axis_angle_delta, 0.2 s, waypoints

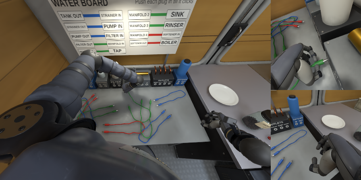R 419 -241 204, 18 47 -86, 93 -36 0, 14, tips 17 26 107, 17 67 107, 6 44 74, -10 40 66, -22 39 60. L 530 295 44, 35 6 -94, 52 -84 14, 3, tips 20 -33 107, 21 -58 109, 7 -45 63, -10 -43 56, -22 -42 51. Base. Head 25 54. Camera 115 30 702, 53 25 -81, 42 -91 0

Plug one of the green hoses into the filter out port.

right position: 0.0 0.0 0.0; rotation: -0.42 0.91 0.04 0.1; gripper: 1.4; thumb: 0.0 0.0 0.0; index: 0.0 0.0 0.0; middle: 0.0 0.0 0.0; ring: -0.1 0.0 0.0; little: 0.1 0.0 0.0
left position: 0.4 0.2 -0.1; rotation: 0.47 -0.18 0.86 0.1; gripper: 0.0; thumb: 0.3 -1.4 -0.8; index: 0.0 1.2 -0.8; middle: 0.0 0.0 0.1; ring: 0.0 0.0 0.0; little: 0.1 0.1 0.1
base: 0.0 0.0 0.0
head: -0.1 0.0
